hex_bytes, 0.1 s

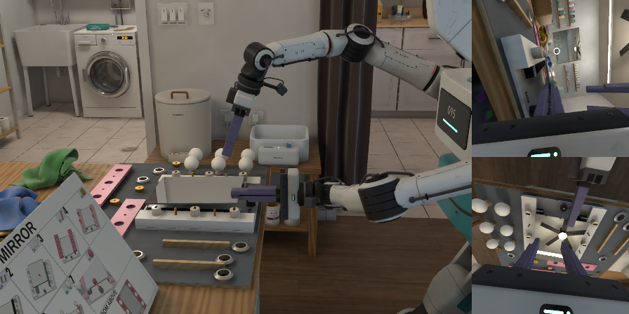R -29 478 1359, -32 95 3, -10 0 -99, 56. L -12 586 1294, -99 3 11, -2 -100 3, 4. Base. Camera 651, -1 35 94, 100 2 0

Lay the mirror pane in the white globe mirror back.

8008008008008008008FC8037EC7F7800800800FFC800800800
